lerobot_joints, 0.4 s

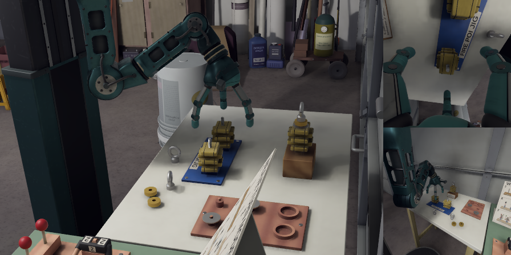R joints -40 -7 130 -27 -91 -144, 327 144 101, 0 0 -100, -100 8 0, 143, tips 0 -78 153, 70 40 153, -70 40 153. Torso joints 729. Base. Camera 904 -974 647, -47 78 -42, 87 50 -5
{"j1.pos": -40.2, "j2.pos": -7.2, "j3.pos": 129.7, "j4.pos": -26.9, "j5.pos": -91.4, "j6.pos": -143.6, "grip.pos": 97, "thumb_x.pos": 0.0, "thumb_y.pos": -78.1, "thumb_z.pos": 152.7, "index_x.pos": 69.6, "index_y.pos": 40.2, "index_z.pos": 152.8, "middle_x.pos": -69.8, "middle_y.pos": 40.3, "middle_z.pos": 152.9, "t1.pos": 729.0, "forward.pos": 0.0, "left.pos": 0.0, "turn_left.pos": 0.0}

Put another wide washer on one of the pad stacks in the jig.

{"j1.pos": -20.2, "j2.pos": -3.3, "j3.pos": 127.5, "j4.pos": -21.3, "j5.pos": -89.6, "j6.pos": -152.2, "grip.pos": 76, "thumb_x.pos": 0.0, "thumb_y.pos": -66.6, "thumb_z.pos": 152.8, "index_x.pos": 53.9, "index_y.pos": 31.3, "index_z.pos": 152.9, "middle_x.pos": -54.4, "middle_y.pos": 31.6, "middle_z.pos": 153.1, "t1.pos": 729.0, "forward.pos": 0.0, "left.pos": 0.0, "turn_left.pos": 0.0}
